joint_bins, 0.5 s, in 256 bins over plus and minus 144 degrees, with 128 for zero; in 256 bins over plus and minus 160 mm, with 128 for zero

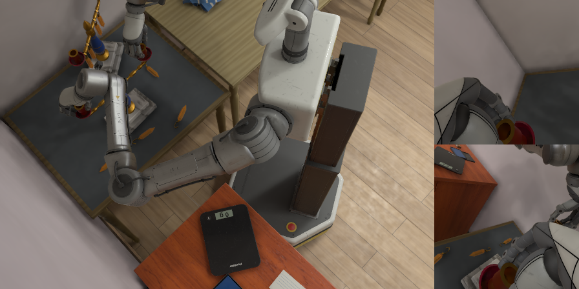R joints 75 56 -72 108 105 -52 -30, 606 -90 295, 1 -1 -100, 0 100 -1, 29, tips 15 29 134, 25 75 136, 7 74 135, -11 73 132. L joints 59 45 -56 104 37 -89 79, 725 188 297, 0 -1 -100, -96 -27 0, 29, tips 15 -28 134, 25 -73 136, 7 -73 135, -11 -73 132. Torso joints 811. Base. Camera -29 705 1702, 17 -34 -92, -95 -31 -7

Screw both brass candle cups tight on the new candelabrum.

128 128 128 129 127 129 130 19 131 155 117 126 112 123 128 121 124 128 123 128 127 128 129 129 128 128 127 20 131 103 118 126 144 123 128 134 125 128 133 128 128 128 128 128
